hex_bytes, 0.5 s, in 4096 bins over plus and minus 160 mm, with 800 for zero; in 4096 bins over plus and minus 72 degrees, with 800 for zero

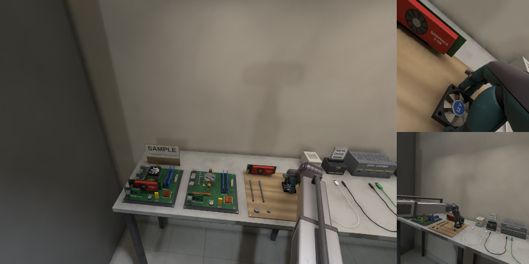R 477 765 715, 0 100 0, 18 0 98, 60, tips 15 6 122, 24 83 123, 6 80 123, -9 32 78, -18 32 70. Base. Camera 782, 0 52 85, 100 0 0

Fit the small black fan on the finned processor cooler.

8008008008008008009348219CE79A7EF7117E77F373D7C18027EA7B281D7EB79E800800800
